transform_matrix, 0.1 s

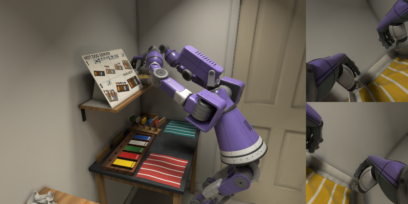R 766 -182 528, 41 7 -91, 89 18 41, 18, tips 15 30 124, 21 64 125, 4 64 125, -12 64 122. L 713 -22 527, 42 2 -91, -90 -5 -42, 17, tips 15 -31 124, 21 -63 126, 4 -63 125, -12 -63 122. Base. Camera -311 1086 792, 58 -74 -34, -79 -61 -2
right matrix: -0.192 0.893 0.408 0.766 0.981 0.177 0.075 -0.182 -0.006 0.414 -0.910 0.528; gripper: 0.018; thumb: 0.015 0.030 0.124; index: 0.021 0.064 0.125; middle: 0.004 0.064 0.125; ring: -0.012 0.064 0.122
left matrix: 0.058 -0.904 0.424 0.713 -0.998 -0.053 0.024 -0.022 0.001 -0.424 -0.905 0.527; gripper: 0.017; thumb: 0.015 -0.031 0.124; index: 0.021 -0.063 0.126; middle: 0.004 -0.063 0.125; ring: -0.012 -0.063 0.122
base: 0.000 0.000 0.000

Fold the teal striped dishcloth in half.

right matrix: -0.192 0.889 0.415 0.745 0.981 0.177 0.076 -0.187 -0.006 0.422 -0.906 0.544; gripper: 0.019; index: 0.020 0.064 0.125; ring: -0.012 0.064 0.121
left matrix: 0.049 -0.901 0.432 0.692 -0.999 -0.044 0.021 -0.026 0.000 -0.432 -0.902 0.544; gripper: 0.018; index: 0.021 -0.063 0.125; ring: -0.012 -0.064 0.122
